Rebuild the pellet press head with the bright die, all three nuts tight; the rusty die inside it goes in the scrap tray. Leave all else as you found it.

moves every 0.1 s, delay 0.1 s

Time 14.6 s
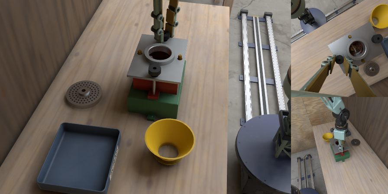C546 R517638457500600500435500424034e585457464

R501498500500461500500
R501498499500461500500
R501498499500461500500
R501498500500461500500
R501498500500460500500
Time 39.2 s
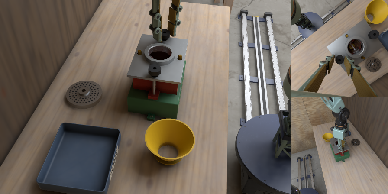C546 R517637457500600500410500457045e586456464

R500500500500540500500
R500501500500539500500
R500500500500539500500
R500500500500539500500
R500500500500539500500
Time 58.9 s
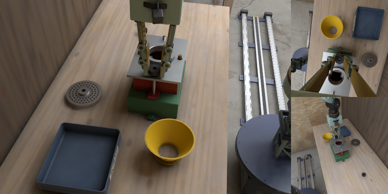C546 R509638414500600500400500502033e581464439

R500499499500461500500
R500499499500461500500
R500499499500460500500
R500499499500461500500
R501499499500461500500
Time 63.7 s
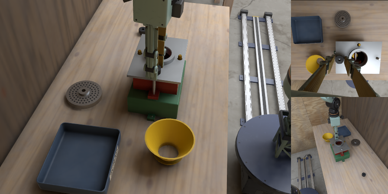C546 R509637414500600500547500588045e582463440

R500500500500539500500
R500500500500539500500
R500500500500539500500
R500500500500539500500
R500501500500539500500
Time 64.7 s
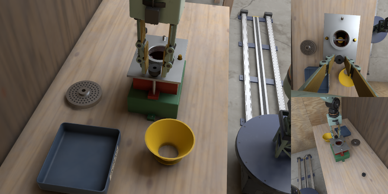C546 R509637414500600500591500459045e582463440

R499500500500539500500
R501501500500540500500
R501500500500539500500
R500500500500539500500
R500500500500539500500
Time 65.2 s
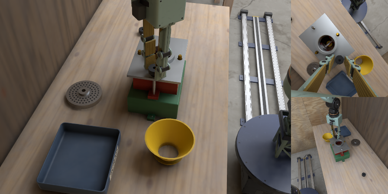C546 R509637414500600500538500408045e582464440

R500500500500539500500
R500500500500539500500
R500500500500539500500
R500500500500539500500
R500501500500539500500
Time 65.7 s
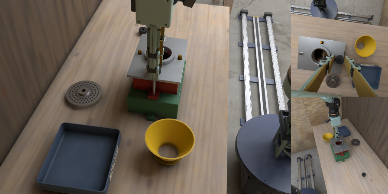C546 R509637414500600500465500406045e582464440

R500500500500539500500
R500500500500539500500
R500500500500539500500
R500500500500539500500
R500500500500539500500
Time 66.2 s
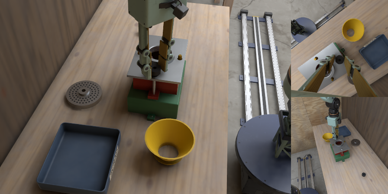C546 R509638414500600500410500456045e581464440

R500500500500540500500
R500501500500539500500
R500501500500539500500
R500500500500539500500
R500500500500539500500
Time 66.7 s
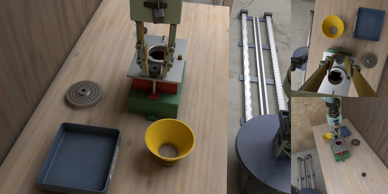C546 R509638414500600500404500530045e581464439

R500500500500539500500
R500500500500540500500
R500500500500536500460
R500500500500522500460
R500500500500508500460
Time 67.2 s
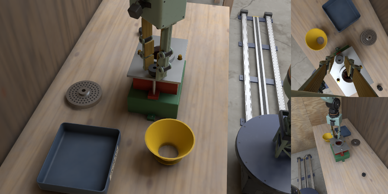C546 R509638414500600500446500584037e581464440

R500500500500501500490
R500500500500496500490
R500500500500482500490
R500500500500468500500
R500500500500462500500
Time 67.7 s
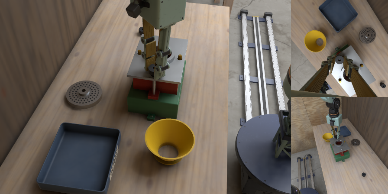C546 R509638414500600500434500575034e581464440

R500500500500461500500
R500499500500461500500
R500499500500460500500
R500499500500460500500
R500499500500461500500
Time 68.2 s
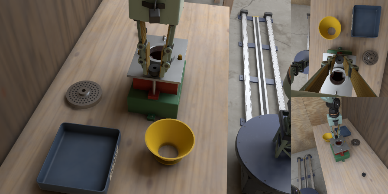C546 R508638414500600500400500510034e581464439

R500499500500461500500
R500499500500461500500
R500499500500461500500
R500499500500460500500
R500499500500461500500
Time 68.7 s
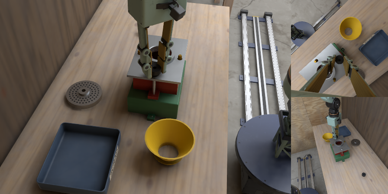C546 R508638414500600500421500439034e581464439

R501499500500461500500
R501499500500461500500
R501499500500461500500
R501499500500460500500
R501498500500460500500
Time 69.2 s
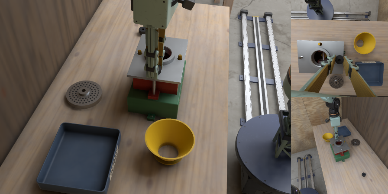C546 R508638414500600500484500401034e581464439

R501498500500461500500
R501498500500461500500
R501498500500460500500
R501498500500461500500
R501498500500461499500
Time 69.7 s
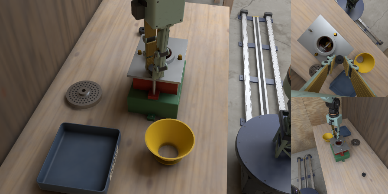C546 R508638413500600500556500417034e582464439

R500498500500461499500
R500498500500461500500
R501498500500461500500
R500498500500461500500
R500498501500461500500
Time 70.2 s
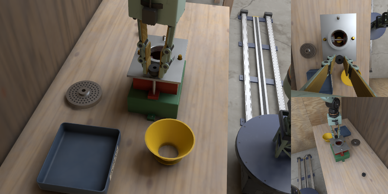C546 R508638413500600500598500478034e582464439

R500498501500461500500
R500498500500460500500
R500497500500461500500
R500497500500461500500
R500497500500460500500
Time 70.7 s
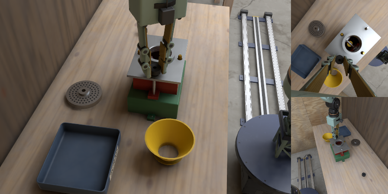C546 R509638413500600500586500550034e582464440

R500497500500461500500
R500497500500461500500
R500497500500461500500
R500497500500461500500
R500497500500460500500
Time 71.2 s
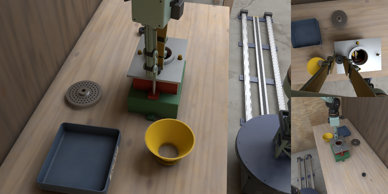C546 R509638414500600500529500596034e582464440

R500497500500463500500
R500497500500478500500
R500497500500493500500
R500497500500499500500
hold
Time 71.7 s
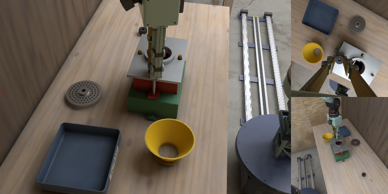C546 R509637414500600500486500599034e582464440

R500497500500500500510
hold
hold
hold
hold
hold
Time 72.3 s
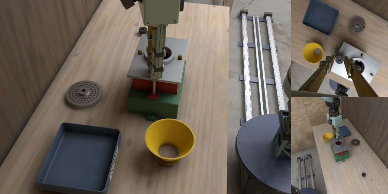C546 R508636414500600500486500599044e582463440

R500501500500503500500
R500500500500517500500
R500500500500532500500
R500500500500538500500
R500500500500539500500
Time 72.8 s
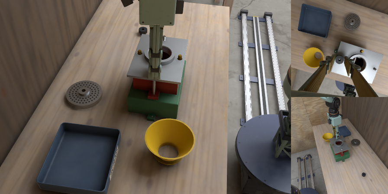C546 R508637414500600500518500598044e582463440

R500500500500539500500
R500500500500539500500
R500501500500539500500
R500501500500540500500
R500500500500540500500
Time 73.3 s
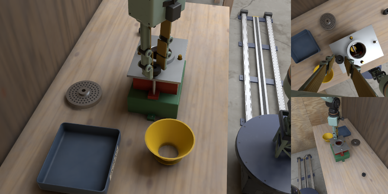C546 R508637414500600500581500559044e582463440

R500500500500539500500
R500500500500539500500
R500500500500539500500
R500500500500539500500
R500500500500539500500
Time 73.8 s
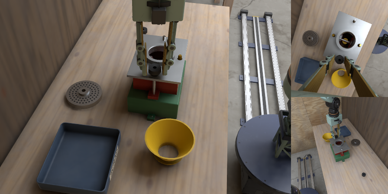C546 R508637414500600500599500488044e582463440

R500500500500539500500
R500500500500539500500
R500500500500540500500
R500500500500539500500
R500500500500539500500
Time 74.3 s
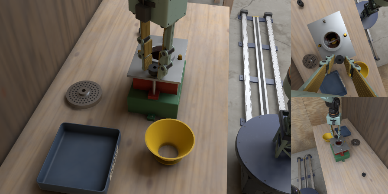C546 R508637414500600500564500423044e582463440

R500500500500539500500
R500500500500539500500
R500500500500539500500
R500501500500539500500
R500501500499540500500
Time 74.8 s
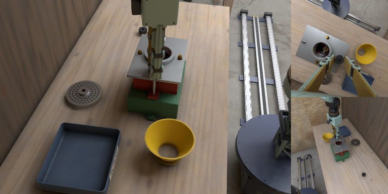C546 R508637414500600500494500400044e582464439

R500500500499539500500
R500499500500539500500
R500500500500539500500
R500501500500539500500
R500500500500539500500
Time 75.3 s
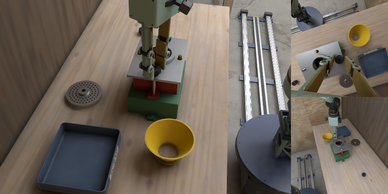C546 R508637414500600500428500431044e582464440

R500500500500540500500
R500500500500539500500
R500500500500539500500
R500500500500539500500
R501500500500539500500
